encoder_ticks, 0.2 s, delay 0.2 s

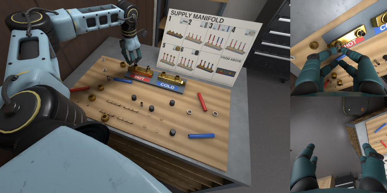R joints 149 54 -128 92 -59 102 120, 447 -320 360, 0 0 -100, 0 100 0, 112, tips 19 -66 131, 19 66 131, -19 66 131, -19 -66 131. L joints 103 76 -109 85 -86 83 -91, 466 485 115, 0 0 -100, -14 -99 0, 7, tips 19 12 130, 19 -11 131, -19 -7 129, -19 7 129. Torso joints 729. Base. Head 44 53. Camera 107 52 561, 43 42 -80, 69 -72 0
3744,2664,591,3091,1381,3214,3411,112,19,-66,131,19,66,131,-19,66,131,-19,-66,131,3217,2918,807,3010,1067,2997,1017,7,19,12,130,19,-11,131,-19,-7,129,-19,7,129,729,0,0,2048,2545,2649

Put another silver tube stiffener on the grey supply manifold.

3743,2663,591,3090,1381,3213,3410,112,19,-66,131,19,66,131,-19,66,131,-19,-66,131,3208,2917,805,3008,1066,2984,1016,0,19,8,129,19,-6,128,-19,-6,128,-19,6,128,729,0,0,2048,2545,2649
